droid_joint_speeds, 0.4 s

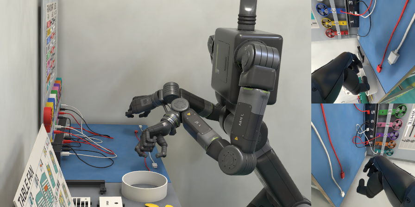R joints -15 13 -11 133 -34 -75 -15, 343 -324 77, 16 -75 -64, 98 20 0, 11, tips 17 28 107, 18 65 108, 6 43 74, -10 40 66, -21 39 59. L joints 9 11 -55 118 -50 -111 12, 333 156 62, 6 76 -64, -100 8 0, 15, tips 17 -26 106, 17 -68 108, 6 -43 74, -10 -40 66, -21 -39 59. Torso joints 338. Base. Camera 551 1601 601, -15 -96 -23, -99 14 6

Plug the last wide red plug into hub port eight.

[0.03, 0.00, -0.09, -0.28, -0.28, -0.09, 0.47, 0.88, 0.000, 0.000, 0.000, 0.000, 0.000, 0.000, 0.000, 0.000, 0.000, 0.000, 0.000, 0.000, 0.000, 0.000, 0.000, -0.03, -0.03, 0.05, -0.17, -0.03, 0.00, 0.18, 0.84, 0.000, 0.000, 0.000, 0.000, 0.000, 0.000, 0.000, 0.000, 0.000, 0.000, 0.000, 0.000, 0.000, 0.000, 0.000, -0.003, 0.000, 0.000, 0.000]
